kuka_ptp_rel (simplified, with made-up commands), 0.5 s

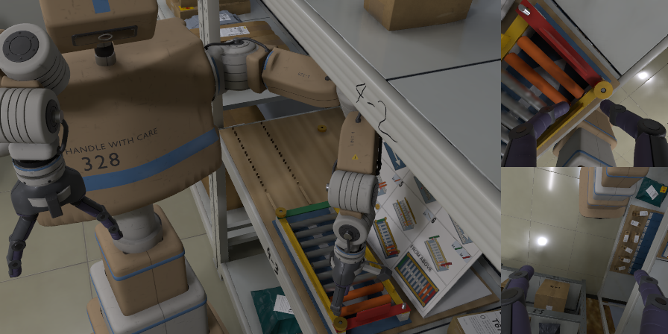R joints 150 10 -121 84 -84 59 60, 368 -181 453, 0 0 -100, 0 100 0, 126, tips 0 -74 146, 0 74 147. L joints 99 33 -123 85 -62 8 -89, 436 309 98, 1 0 -100, 61 -79 1, 39, tips 0 28 146, 0 -28 146. Torso joints 552. Base. Camera 958 -199 1046, -68 37 -64, 48 88 0

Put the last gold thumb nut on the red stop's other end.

R: PTP_REL {A1 -0.08, A2 -0.08, A3 -0.18, A4 -0.19, A5 0.04, A6 0.04, A7 -0.18}
L: PTP_REL {A1 3.52, A2 26.69, A3 -0.80, A4 29.84, A5 -4.49, A6 -13.37, A7 14.46}
L: GRIP(39.9)
